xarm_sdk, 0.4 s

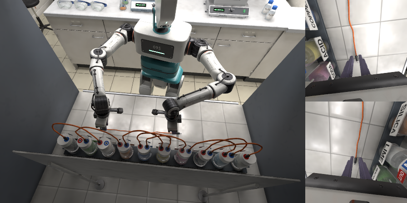R 626 -152 54, 5 -17 -98, 97 26 0, 21. L 513 235 53, -5 17 -98, -96 -27 0, 21. Base. Camera 903 232 907, -52 -18 -83, -33 94 1
right.set_servo_cartesian([625.5, -152.3, 54.2, 180.0, 10.1, 105.2])
right.set_gripper_position(142)
left.set_servo_cartesian([513.0, 234.6, 53.1, -179.8, 10.3, -74.0])
left.set_gripper_position(142)
base.move(0.0, 0.0, 0.0)

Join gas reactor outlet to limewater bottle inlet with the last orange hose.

right.set_servo_cartesian([627.6, -165.9, 34.9, 180.0, 10.1, 105.8])
left.set_servo_cartesian([509.1, 245.2, 34.3, -179.8, 10.2, -74.0])
